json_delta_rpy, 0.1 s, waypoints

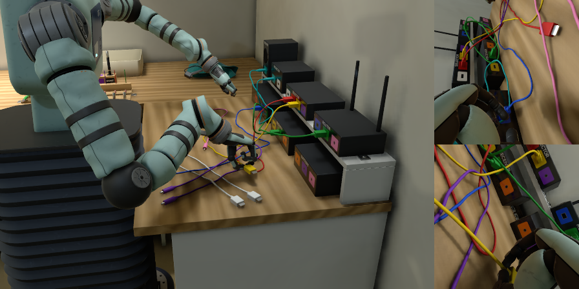R 440 -135 27, 17 -23 -96, 96 26 11, 0, tips 14 31 90, 17 44 91, 5 37 53. L 488 337 72, 48 21 -85, -41 91 -1, 8, tips 14 -25 90, 15 -54 92, 5 -37 62. Base. Camera 233 -1032 531, 13 90 -43, 99 -15 -2

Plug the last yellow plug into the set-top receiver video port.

{"right": {"position": {"x": 2.2, "y": 10.0, "z": 31.6}, "rotation": {"roll": 0.3, "pitch": 0.5, "yaw": 0.5}, "thumb": {"thumb_x": 1.2, "thumb_y": 5.7, "thumb_z": -2.5}, "index": {"index_x": 0.7, "index_y": -6.6, "index_z": -4.0}, "middle": {"middle_x": 0.0, "middle_y": -0.3, "middle_z": 0.2}}, "left": {"position": {"x": 0.0, "y": -0.8, "z": 0.2}, "grip": 0.11, "thumb": {"thumb_x": 0.1, "thumb_y": 0.6, "thumb_z": 0.0}, "index": {"index_x": -0.2, "index_y": 0.4, "index_z": -0.1}, "middle": {"middle_x": 0.5, "middle_y": -0.1, "middle_z": 0.5}}, "base": {"forward": -0.1, "left": -0.8, "turn_left": 0.0}}
